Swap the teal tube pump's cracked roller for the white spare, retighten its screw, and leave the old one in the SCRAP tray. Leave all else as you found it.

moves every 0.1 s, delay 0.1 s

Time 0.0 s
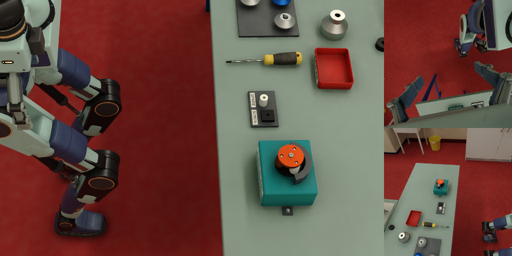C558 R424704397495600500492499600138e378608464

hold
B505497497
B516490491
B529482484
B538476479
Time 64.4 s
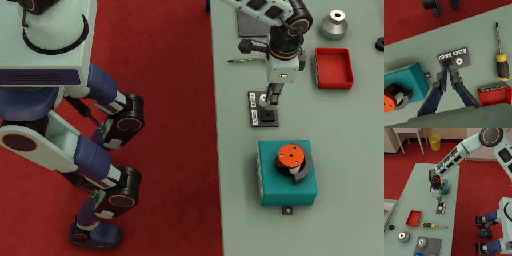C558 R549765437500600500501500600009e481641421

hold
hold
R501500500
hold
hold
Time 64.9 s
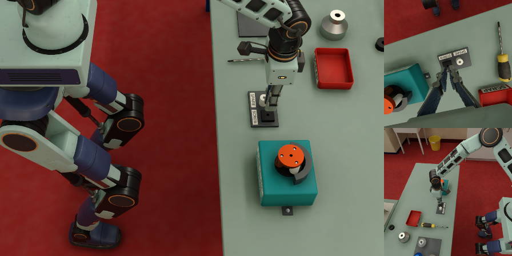C558 R549765437500600500500500600009e481641421

hold
R500504500
R500508499
R500512499
R500512500
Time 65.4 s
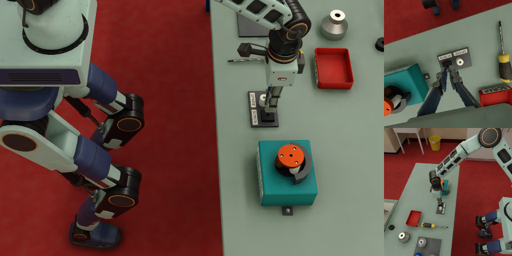C558 R549767437500600500500500600009e482642421

R500510500
R500508500
R500508500
R500507500
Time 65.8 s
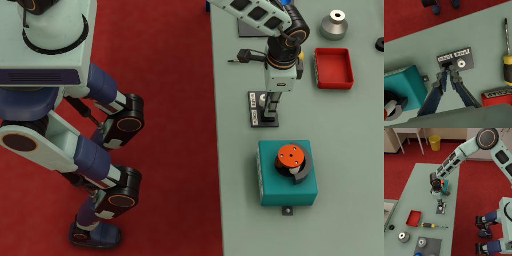C558 R549771436500600500500500600009e484644421

R500504500
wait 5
R501500499
hold
hold
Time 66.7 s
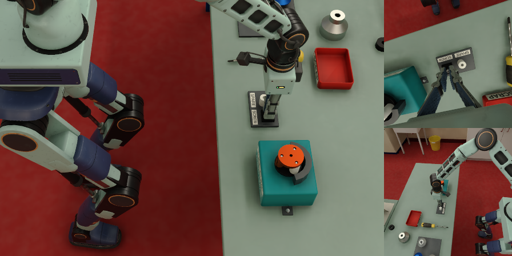C558 R549773436500600500500500600009e485645421

hold
R501500500500500500511
hold
hold
R499500500
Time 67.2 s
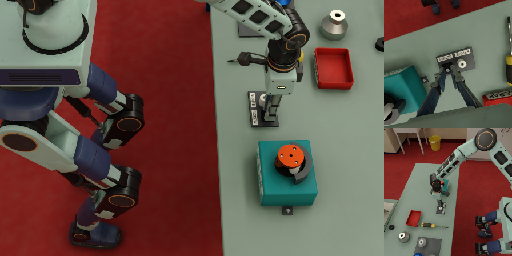C558 R549773436500600500500500600020e485646421

hold
hold
hold
hold
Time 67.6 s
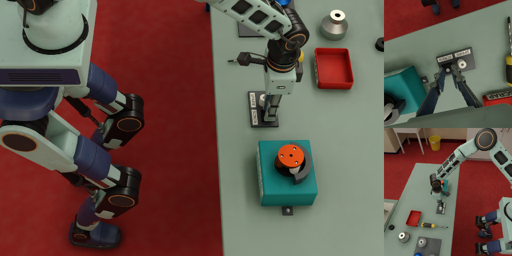C558 R549773436500600500500500600020e485645421

R500493500
R500485500
R500472498
R501461496
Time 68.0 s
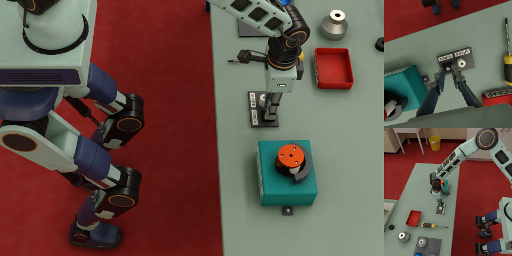C558 R549769436500600500501500600020e482642421

R502457488e481484495
R503459478500500500540
R504468466501500500540
R506477459501500501540
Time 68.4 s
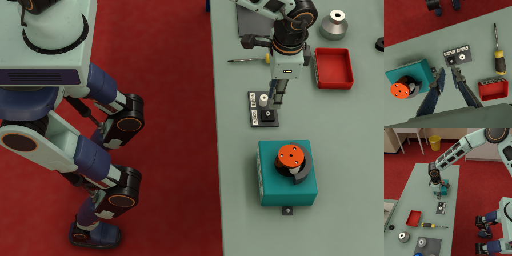C558 R550752431500600499500501600021e476636420

R507484454500500501540
R507490452500500500530
R506491452
R506492453e499514484
